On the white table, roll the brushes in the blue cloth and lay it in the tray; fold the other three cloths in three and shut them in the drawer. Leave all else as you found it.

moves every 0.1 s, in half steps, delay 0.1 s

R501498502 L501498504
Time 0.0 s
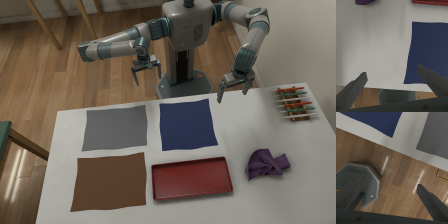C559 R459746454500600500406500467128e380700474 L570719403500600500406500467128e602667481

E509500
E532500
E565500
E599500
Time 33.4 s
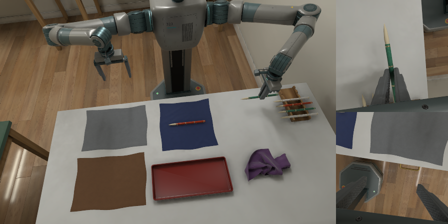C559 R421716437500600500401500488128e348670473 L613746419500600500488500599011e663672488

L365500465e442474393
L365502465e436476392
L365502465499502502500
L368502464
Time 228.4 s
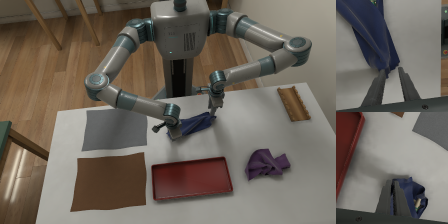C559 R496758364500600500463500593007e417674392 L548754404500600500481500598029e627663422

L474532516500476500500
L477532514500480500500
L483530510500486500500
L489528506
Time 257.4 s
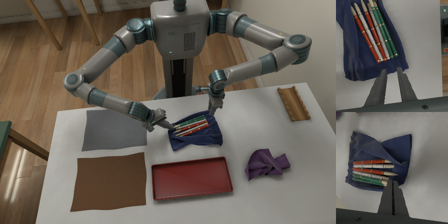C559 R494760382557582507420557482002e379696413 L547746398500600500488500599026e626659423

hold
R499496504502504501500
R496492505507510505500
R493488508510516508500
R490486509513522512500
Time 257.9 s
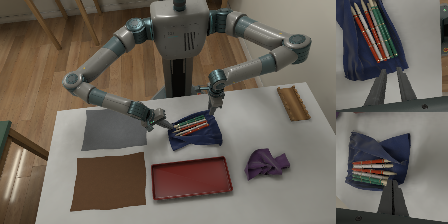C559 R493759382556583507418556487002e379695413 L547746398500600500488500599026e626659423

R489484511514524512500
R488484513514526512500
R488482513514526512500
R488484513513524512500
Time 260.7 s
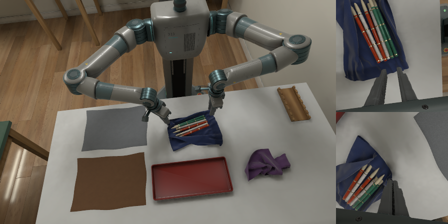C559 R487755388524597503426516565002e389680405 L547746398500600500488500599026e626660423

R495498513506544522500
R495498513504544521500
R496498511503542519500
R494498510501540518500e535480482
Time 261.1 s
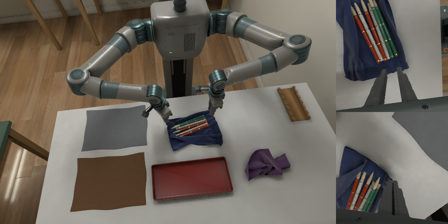C559 R487755390513599501443506582002e395677401 L547746398500600500488500599026e626660423

R494498510501536518500e533478483
R496498509500532515500
R496500509499530513500
R497498507500526511500
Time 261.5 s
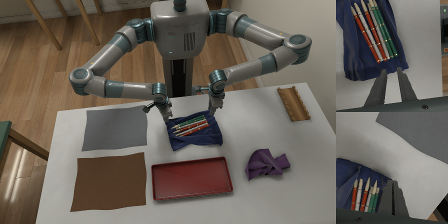C559 R486755391504600500459501591002e400674399 L547746398500600500488500599026e626660423

R498498506499520508500
R499498504500512506500
hold
hold
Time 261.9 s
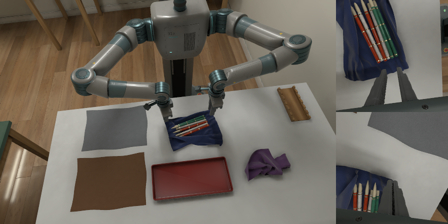C559 R486755391500600500467500594002e402673398 L547746398500600500488500599026e626660423

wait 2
R498498506
R497500507
R494500510
R493502512
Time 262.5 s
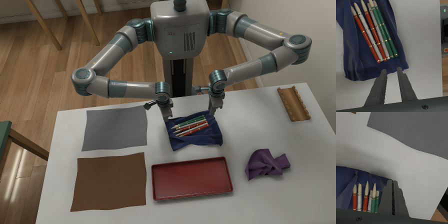C559 R485755392500600500467500594002e402673398 L547746398500600500488500599026e626659423

R490502513
R490502515
R491502516
R492502514
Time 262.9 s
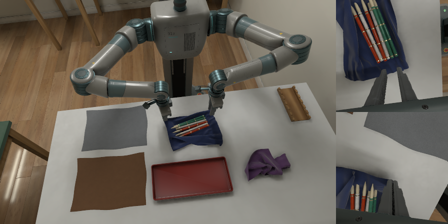C559 R484756394500600500467500595002e400673399 L547746398500600500488500599026e626659423

R493502512
R494502510
hold
hold
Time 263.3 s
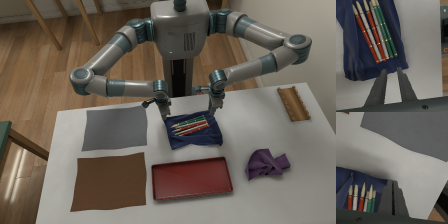C559 R483756395500600500467500594002e399674399 L547746398500600500488500599026e626660423

hold
hold
hold
hold
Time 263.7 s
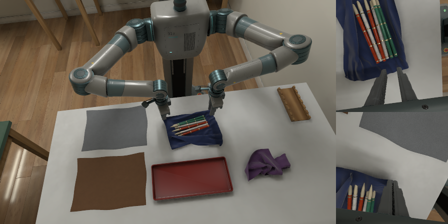C559 R483756395500600500467500594002e399674399 L547746398500600500488500599026e626660423

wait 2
L489500506
L476504512
L462508519500498500500
L454512524
L449514525500496500500
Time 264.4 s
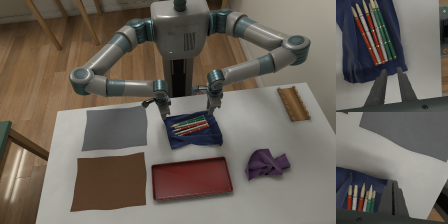C559 R483756395500600500467500594002e399674399 L544746400500600500487500599026e624660421

L446516526499496502500
L450516523499496502500
L456518519499498502497
L464518516500498500500
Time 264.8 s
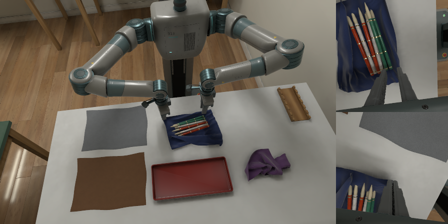C559 R482756395500600500467500594002e399674399 L535749404500600500485500599026e616661416

L470522511e471510482
L475526509e468510483
L477528508e472514484
L480530507
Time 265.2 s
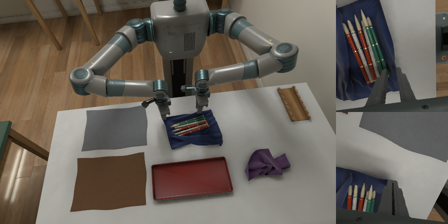C559 R482756395500600500467500594002e399674399 L530753405500600500484500599023e611662413

L482528508
L485524505
L488520504
hold
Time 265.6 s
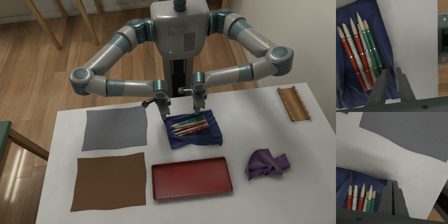C559 R482756395500600500467500594002e399674399 L527758406500600500484500599023e608665411

L497506503
hold
hold
hold
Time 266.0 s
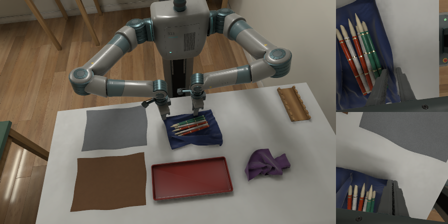C559 R482756395500600500467500594002e399674399 L527759406500600500484500599023e607666411

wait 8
L515498506500498500500
L529498509500494500497
L546498514500490500500
L557500519500488500500
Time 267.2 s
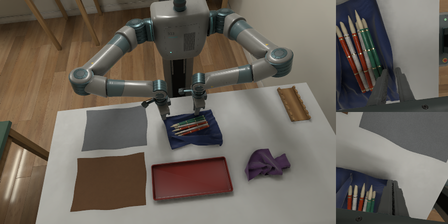C559 R482756395500600500467500594002e399674399 L530759407500600500482500598020e611666412

L563500519500486500500
L563500519500486500500
L558498517500486500500
L550498514500488500500
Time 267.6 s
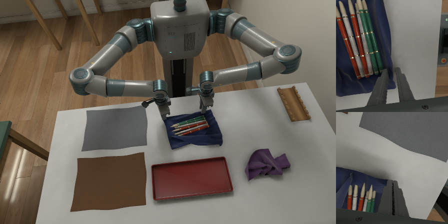C559 R483756395500600500467500594002e399674399 L540759409500600500475500597020e620666417

L541502510500490500500
L531506508500490500500
L523512507e513504510
L516514504500494500500e509506506
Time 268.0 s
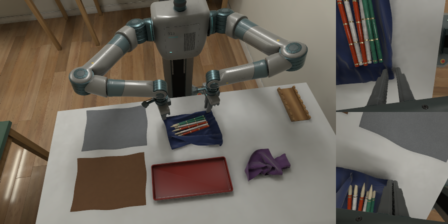C559 R483756395500600500467500594002e399674399 L546760411500600500469500595020e626667420

L510516502
L504518501
L502520501
L501520503
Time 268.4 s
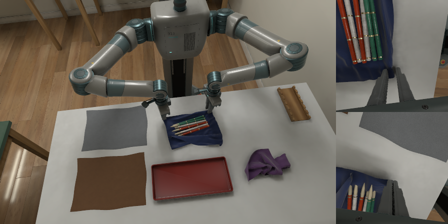C559 R483756395500600500467500594002e399674399 L547763411499600500468500595020e627668421

L501516503
L499514502
L499508502
hold
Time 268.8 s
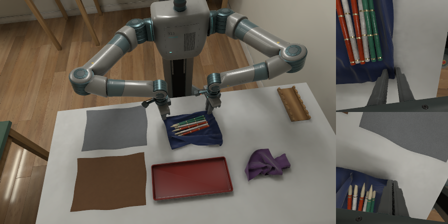C559 R483756395500600500467500594002e399674399 L547765411500600500468500595020e627670420

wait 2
L500506500500500500492
L501506498500500500488
L502506494
hold
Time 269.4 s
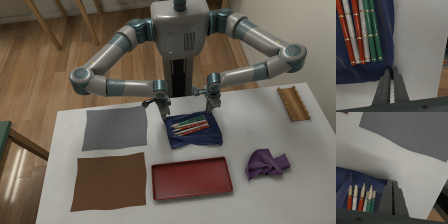C559 R483756395500600500467500594002e399674399 L547765410500600499468501595008e626670420

L503506497
hold
L503506499
hold
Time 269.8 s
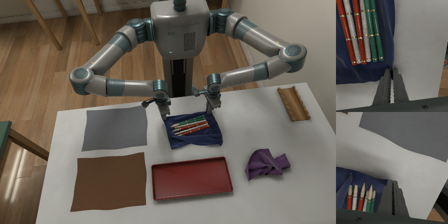C559 R482756395500600500467500594002e399674399 L547765410500600499468501595008e627670420

hold
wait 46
L502502501
L501498503
L501492503
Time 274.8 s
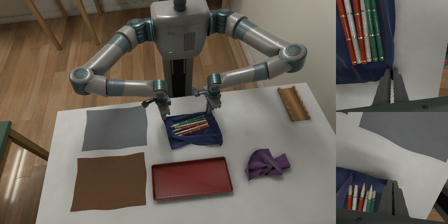C559 R482756395500600500467500594002e399674399 L547765409500600500468500595008e627670420

L502486505
L502480505
L500478504
L501478503
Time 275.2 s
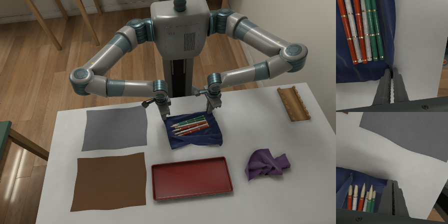C559 R483756395500600500467500594002e399674399 L547763410500600499468500595008e627668421

L502478501
L503478497
L502478494
L502480494
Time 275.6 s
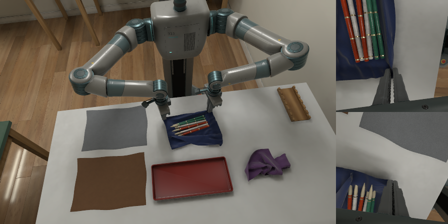C559 R483756395500600500467500594002e399674399 L548760409500600499468500595008e628666422

L501482496
L503488499
hold
hold
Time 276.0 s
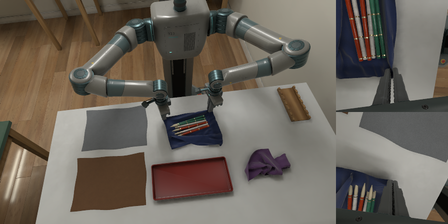C559 R483756395500600500467500594002e399674399 L548758408500600499468500595008e628665422

hold
hold
L500500504
L499502508
L497504512
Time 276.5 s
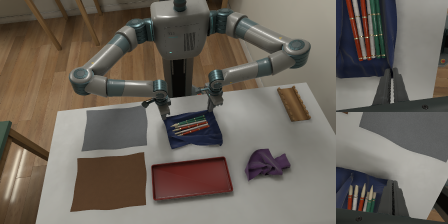C559 R483756395500600500467500594002e399674399 L548758409500600499468500595008e628665422

L497506514
L497508514
L498508510
L500510504
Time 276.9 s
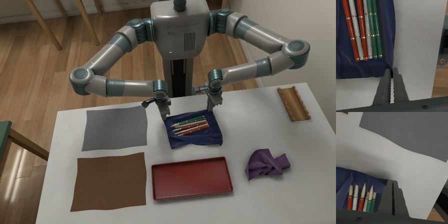C559 R483756395500600500467500594002e399674399 L548759411500600499468500595008e628666422

L503510499
L503512493
L504510489
L503508486
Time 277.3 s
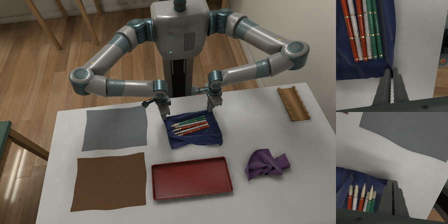C559 R483756395500600500467500594002e399674399 L548761410500600500468500595008e628668422

L504506489
L504506489e498500499
L504504489
L503502488
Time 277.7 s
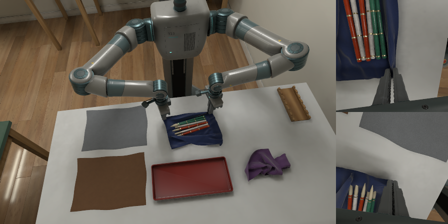C559 R483756395500600500467500594002e399674399 L549762407500600500468500595008e628668422

L504502491
L503502493
L502502494
hold
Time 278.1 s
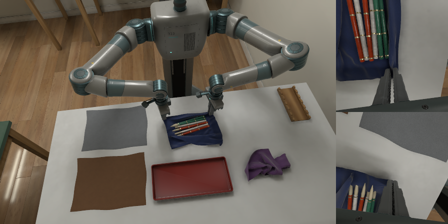C559 R483756395500600500467500594002e399674399 L549763406500600500468500595008e628668422

hold
hold
L501496503500500500496
L501494503500500500508
hold
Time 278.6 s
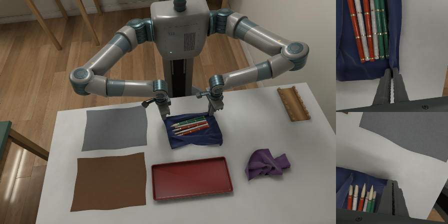C559 R483756395500600500467500594002e399674399 L549763405500600500468500595003e628668422

L499492502500500500510
L499492504
L499488504
L500486506
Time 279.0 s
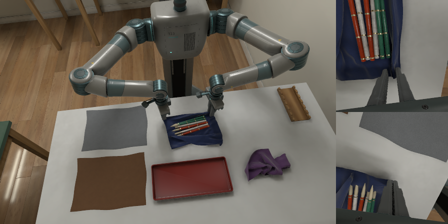C559 R483756395500600500467500594002e399674399 L549762405500600500468500595020e628667422

L499482508
L497478512
L496474516500500500503
L496474516
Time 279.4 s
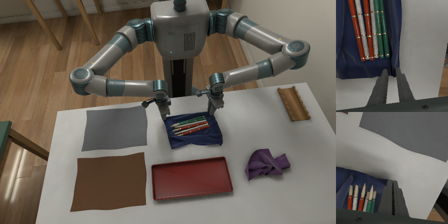C559 R483756395500600500467500594002e399674399 L549759407500600500468500595020e628665422

L496478516
L498486510
L500492506
hold
